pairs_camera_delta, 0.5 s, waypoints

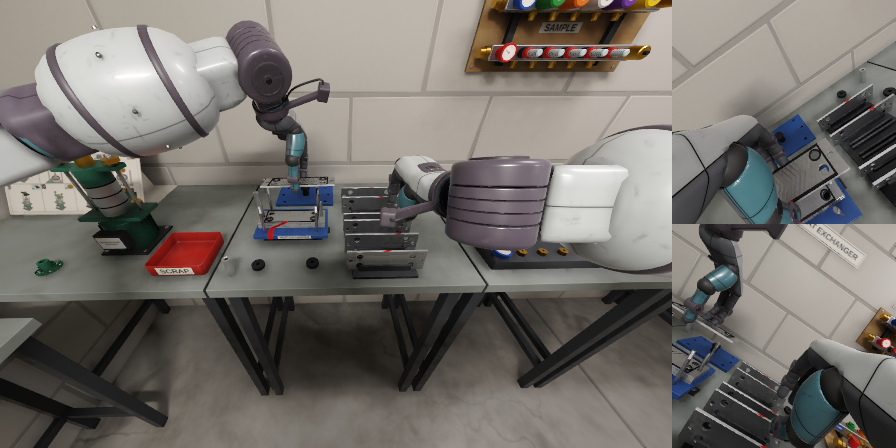R 134 -39 479, -1 41 91, -2 -91 41, 26, tips 21 35 153, 30 81 155, 6 81 154. L -95 -111 555, 1 87 50, 0 50 -87, 53, tips 21 -20 153, 30 -93 154, 6 -94 155. Base. Head -1 37. Camera 1231, 0 -79 -61

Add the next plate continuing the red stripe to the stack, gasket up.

R: position x=+24 y=+57 z=-17 rotation rx=-18.1 ry=+0.1 rz=-0.3 grip=+1 thumb thumb_x=+0 thumb_y=+0 thumb_z=+1 | L: position x=-26 y=+31 z=+17 rotation rx=+7.3 ry=-0.1 rz=+0.0 grip=-15 thumb thumb_x=+2 thumb_y=-19 thumb_z=-3 index index_x=+0 index_y=+11 index_z=-2 middle middle_x=+0 middle_y=+7 middle_z=-2 | base forward=+0 left=+0 turn_left=+0.0 | head pan=-0.1 tilt=+0.0
